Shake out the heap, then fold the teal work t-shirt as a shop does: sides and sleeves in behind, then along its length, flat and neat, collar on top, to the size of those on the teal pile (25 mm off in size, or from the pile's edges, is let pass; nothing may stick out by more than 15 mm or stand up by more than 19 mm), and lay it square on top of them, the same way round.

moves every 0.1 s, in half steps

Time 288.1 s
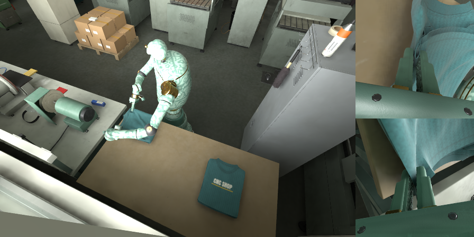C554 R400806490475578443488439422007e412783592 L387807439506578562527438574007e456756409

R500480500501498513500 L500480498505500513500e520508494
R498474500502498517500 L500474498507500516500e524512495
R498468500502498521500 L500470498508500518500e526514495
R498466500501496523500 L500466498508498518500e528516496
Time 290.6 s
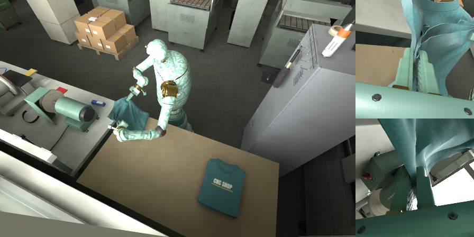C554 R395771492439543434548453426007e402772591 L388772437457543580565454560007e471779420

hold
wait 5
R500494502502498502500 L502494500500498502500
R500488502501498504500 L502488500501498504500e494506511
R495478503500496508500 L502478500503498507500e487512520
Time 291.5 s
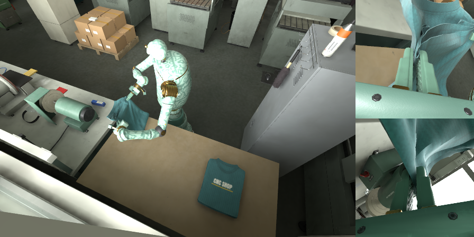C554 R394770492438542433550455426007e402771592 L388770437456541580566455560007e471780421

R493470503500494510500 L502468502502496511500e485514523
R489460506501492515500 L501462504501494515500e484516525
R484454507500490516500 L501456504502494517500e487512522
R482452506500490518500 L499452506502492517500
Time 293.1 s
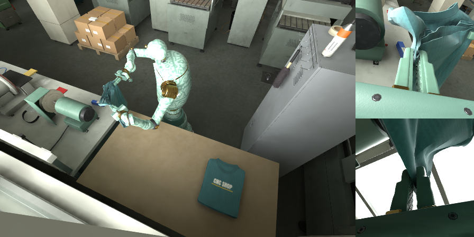C554 R373737504449515415583482447007e394741622 L382738450426515566564482575007e456787442

R468476536498490510500 L484478537498492510500
R468478536498490510500 L486480538498492508500
R470482534498490508500 L485482540498492508500
R471484537498492508500 L485484540498492508500e478502553
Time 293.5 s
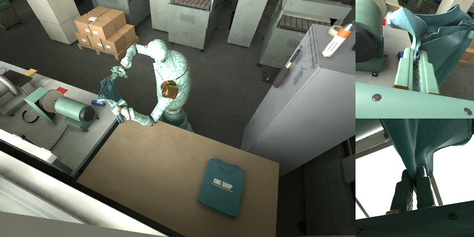C554 R365733513456510411588488455007e399735632 L378733459421510561559488579007e451788451

R473484537498492508500 L487484540498492508500e480502555
R475484540499492506500 L487486542499492506500
R475486540499492506500 L486488544499492506500
R475488541499492506500 L488490546499492506500
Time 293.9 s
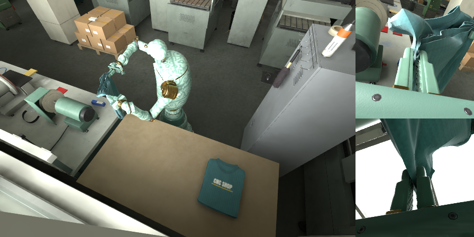C554 R359730521461507408591492460007e403729640 L374730469417507556555491583007e447788463

R476490542499494504500 L490492545497492503500
R480492536499494504500 L491494539498494502500
R483494529 L493496531500496502500e504504517
R490496518500498500500 L495498521e509506498
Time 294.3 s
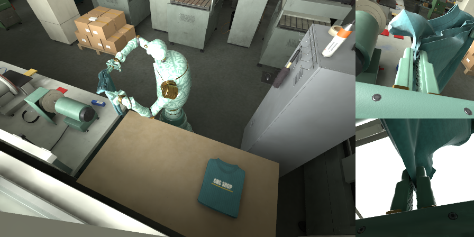C554 R355729528464506407593493463007e407722644 L373729476415506552552493585007e447789471

R495498511500498500500 L497498512500498502500e508504493
hold
hold
hold
hold
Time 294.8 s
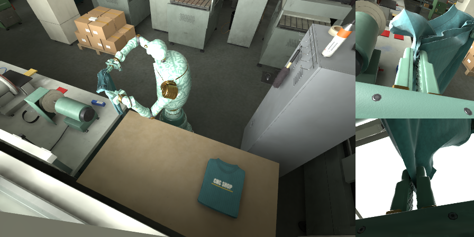C554 R354728530464506407593493464007e408720645 L372728478414505551551493586007e448789470

hold
Le513506458
L500496500e529508406
Le538498381
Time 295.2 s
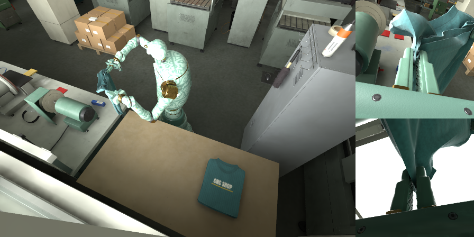C554 R354728530464506407593493464007e408720645 L372728478414506551551493586007e451790460

L503496497e541486378
Le539474380
L502496500e536462385
L500496500500500502500e534450391
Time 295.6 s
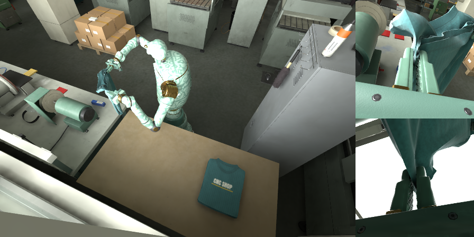C554 R354728530464506407593493464007e408720645 L372729478415506551551493586007e459784434

L502494498e532438399
L502494498502500502500e529430406
L502494498502500502500e525426415
Le522422427
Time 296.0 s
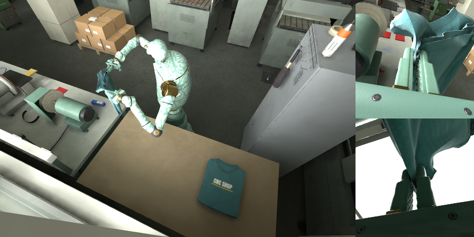C554 R354729530464506407593493464007e408720645 L372729478414506551551493586007e465770414

L500496500e518420438
L502496500500500502500e513422450
L502496498e511426457
Le510430465
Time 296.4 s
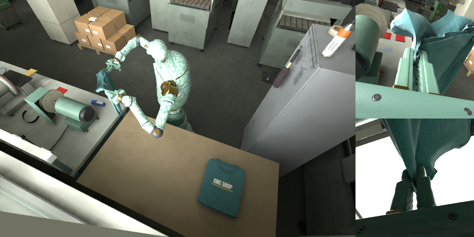C554 R354728530464506407593493464007e408720645 L372729478414506551551494586007e468754403

L500496498e508434473
Le507440479
L502496500502500500500e503446484
Le503450486
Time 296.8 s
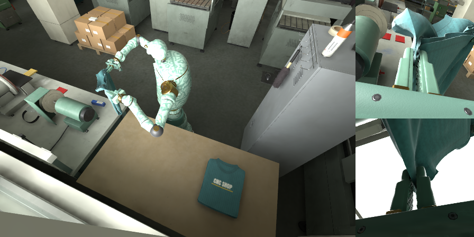C554 R354728530464506407593493464007e408720645 L372729478414506552551493586007e469740398

Le502458490
hold
L502498498500500502500
hold
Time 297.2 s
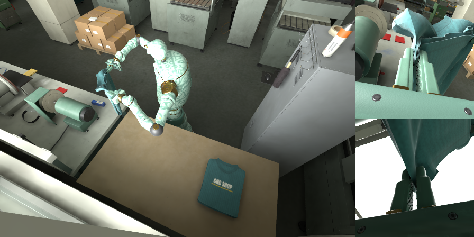C554 R354728530464506407593493464007e408720645 L372729478415505552551493586007e470735397

L500498500
hold
hold
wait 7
B498503505
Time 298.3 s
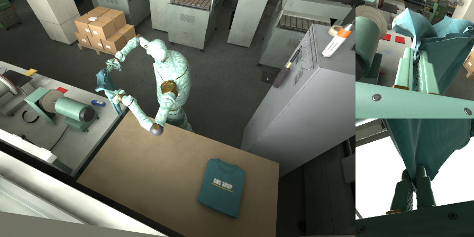C554 R354728530464506407593493464007e408720645 L372729478415505552551493586007e469735397

B494508513
L505498497500500500500 B491514521
B487519529
B483523537
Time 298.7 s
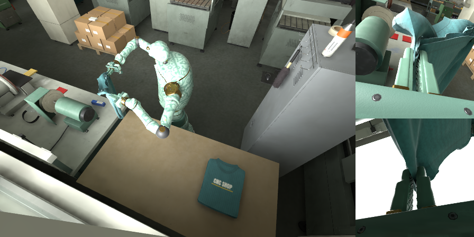C554 R360729517470506405595493470007e406720635 L381729466412506546546493589007e483735391

B480528544
B477531550
B474535556
B473537560
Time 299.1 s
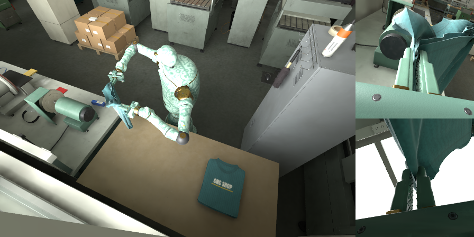C554 R377729486485506401599493484007e405720610 L405729439406506533532493594007e517735380

B471540564
B469541566
B468541567
B469541567
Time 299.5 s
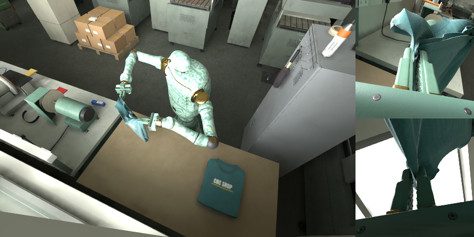C554 R406729450505506400600493504007e409720578 L443729410401506513513493599007e565735375

B470540565
B471539562
B473537558
B475534555
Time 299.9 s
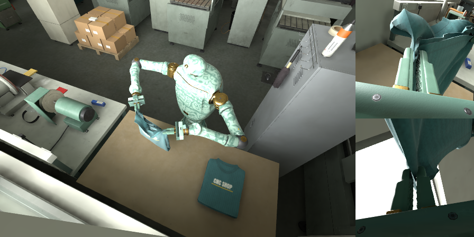C554 R440728422523506403597493523007e419720548 L484729389400506494494493600007e610735378

B478530549
B481526541
B484522535
B488517527
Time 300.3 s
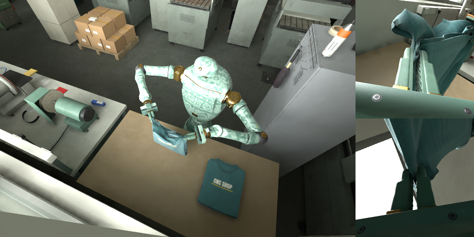C554 R467728407536506407593493536007e429720529 L515728380402505481481493598006e641735385

B492512518
B496506509
hold
hold
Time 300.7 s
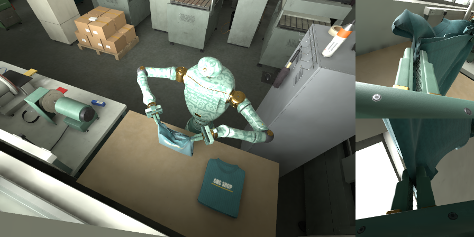C554 R474728403539506408592493539007e432720524 L523729378403506478477493597006e649735388

hold
hold
hold
hold
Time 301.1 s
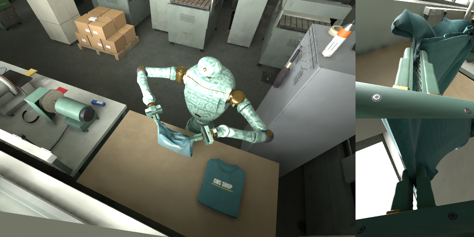C554 R474728403539506408592493539007e432720524 L523729378403506478477493597006e649735388

hold
hold
hold
hold
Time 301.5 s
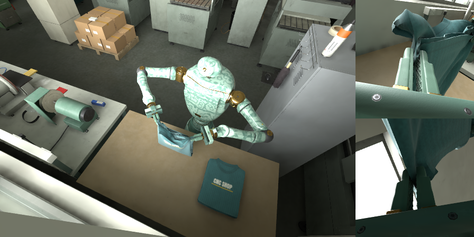C554 R474728403539506408592493539007e432720524 L523729378403506478477493597006e649735388

hold
hold
hold
E502499
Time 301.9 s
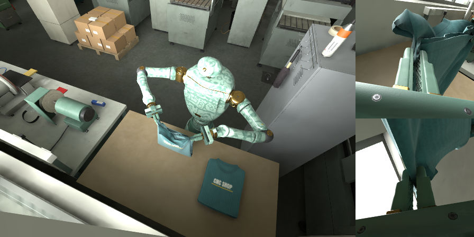C554 R474728403539506408592493539007e432720524 L523729378403506478477493597006e649735388

E516492
E543479
E577462
E608448
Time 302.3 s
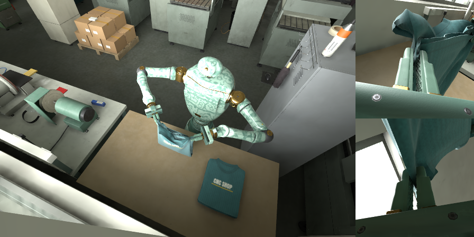C554 R474728403539506408592493539007e432720524 L523729378403506478477493597006e649735388

E630437
E640432
E635435
E618443
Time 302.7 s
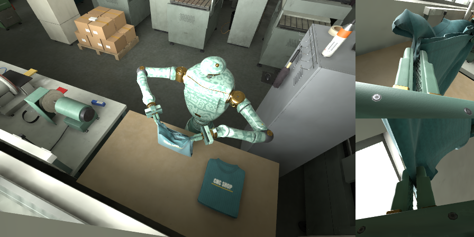C554 R474728403539506408592493539007e432720524 L523729378403506478477493597006e649735388

E589457
E553474
hold
hold
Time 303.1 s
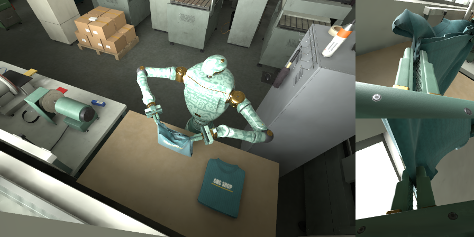C554 R474728403539506408592493539007e432720524 L523729378403506478477493597006e649735388

hold
hold
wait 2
E498501
E483507
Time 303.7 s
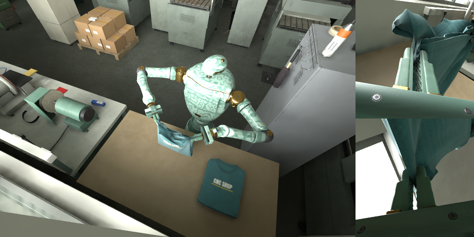C554 R474728403539506408592493539007e432720524 L523729378403506478477493597006e649735388

E456517
E421530
E391542
E371549
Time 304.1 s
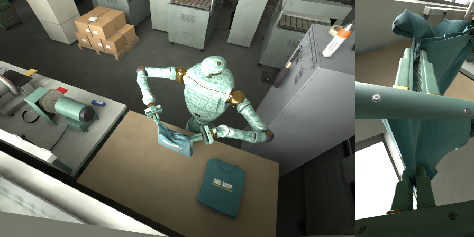C554 R474728403539506408592493539007e432720524 L523729378403506478477493597006e649735388

E366551
E374548
E396540
E430527
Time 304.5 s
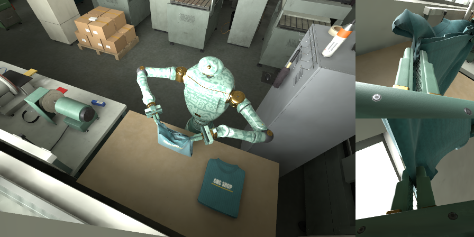C554 R474728403539506408592493539007e432720524 L523729378403506478477493597006e649735388

hold
hold
hold
hold
hold
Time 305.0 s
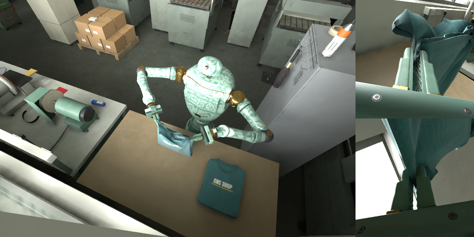C554 R474728403539506408592493539007e432720524 L523729378403506478477493597006e649735388

hold
hold
B501504502
B502513506
B504525512
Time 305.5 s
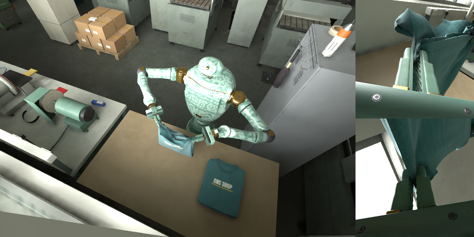C554 R477729400540506409591493540007e434720521 L527728376403506476476494597006e652735387

B507536517
B509546521
B510554525
B510558527
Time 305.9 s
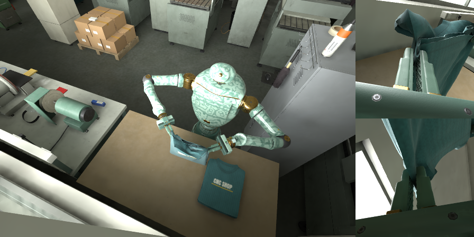C554 R501729379547506412588493546007e447720499 L552729358405506470470493595006e673735379

B510561529
B510560528
B510557526
B509550523
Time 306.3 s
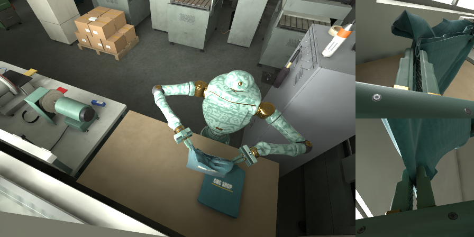C554 R531728356554506416584493553007e468720471 L584729339408506462462493592006e703735370

B508543520
B505531515
B503519509
hold
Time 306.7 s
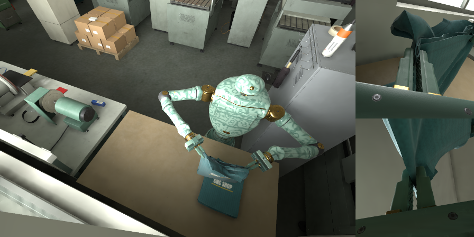C554 R546728346557506418582494556007e480720456 L599729332409505459458493591006e720735367

hold
hold
hold
hold
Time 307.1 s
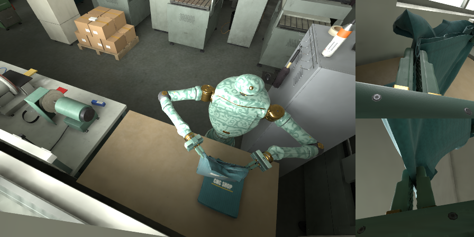C554 R545728347557506418582493556007e480720456 L598729332409506459458493591006e720735367

hold
hold
hold
hold
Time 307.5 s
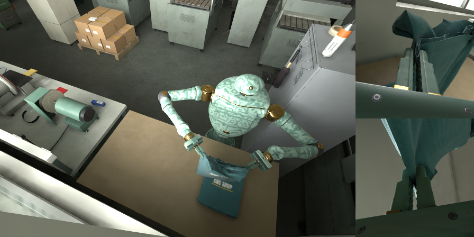C554 R545728347557506418582493556007e480720456 L598729332409506459458493591006e720735367

hold
hold
hold
hold
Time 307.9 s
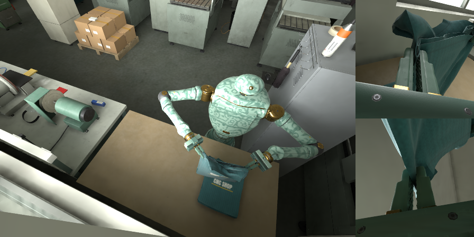C554 R545728347557506418582493556007e480720456 L598729332409506459458493591006e720735367

hold
hold
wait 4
R502500499 L501498498
R501500496 L503498495
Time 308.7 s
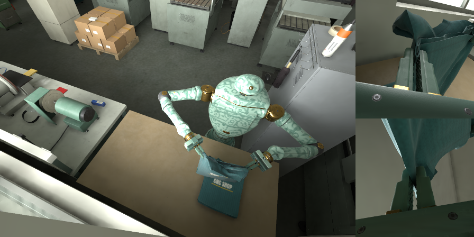C554 R545729347557506418582493556007e480720456 L598728332409506459458493591006e720735367

R501498491 L503498489500502500500
R504498486498502499500 L503498482
R507498481 L505498475498502501500
R505498475500502500500 L506500471498504501500
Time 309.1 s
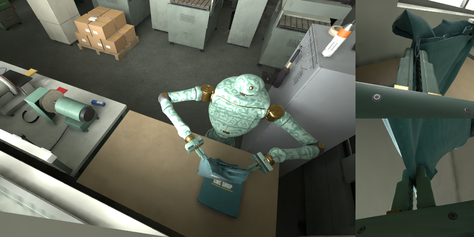C554 R546729343556505417583493556007e481722453 L599729328409505460460494591006e720734366

R505498469498502501500 L506498465498506501500
R506500465498502501500 L504498459498506501500
R505500461498502501500 L502498453499506502500
R504498459498502501500 L504498451499506502500
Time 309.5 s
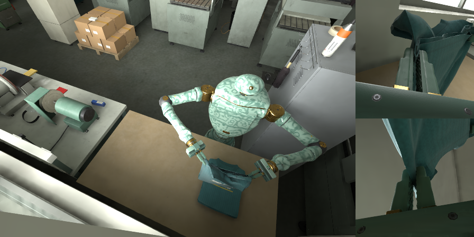C554 R547729335555504417583494555007e483723445 L599729319407504464464495593006e719729365

R505498456498502501500 L503498449498506501500
R504498457498502501500 L503498449498506501500
R501500456498502501500 L501498449498506501500
R499500456496502501500 L499498450498506501500
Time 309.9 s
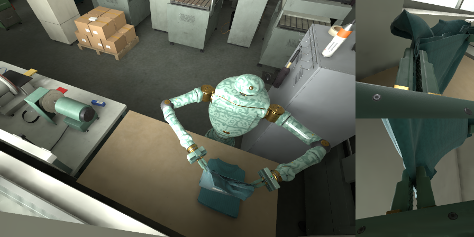C554 R548729325554504416584495554007e486723437 L600729307405504469469496595006e715718361

R499498456 L499498450498506501500
R497500457498500501500 L498500453498506501500
R497500457 L495500451497506503500
R495500458496500501500 L494500452497504503500
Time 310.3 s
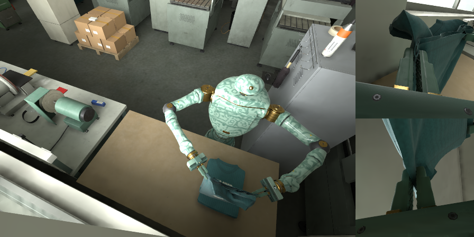C554 R548729315554503416584497554007e491722429 L599729296403502474474497596006e707714357

R493502456496498501500 L494502452498504501500e456490480
R491504457 L494504454498504501500
R492504461498498501500 L493504456498504501500
R493506464496498501500 L492510461498504501500
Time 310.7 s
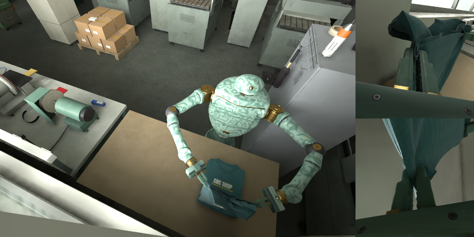C554 R546730305556501417583498556007e496722421 L597730285403502478478498597006e697713352

R492506469e525498471 L492508467497504503500
R492506473498500501500 L494506473
R494502479498498501500 L495504478498502501500
R496504487 L497504484
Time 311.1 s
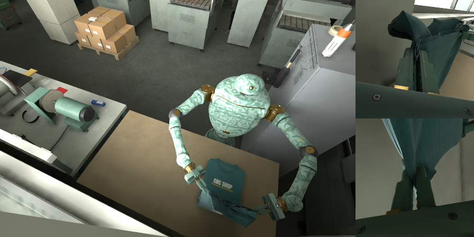C554 R545732299557500418582500557007e501722415 L596732279402500481481500598006e688716350

R497502490 L498502488
R498502494498500501500 L498500494
hold
hold
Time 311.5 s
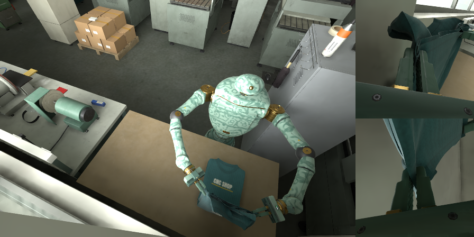C554 R544732297557500418582500557007e503722414 L595732277402500481481500598006e685717349

hold
R501498502
hold
R502496501 L502496501
hold
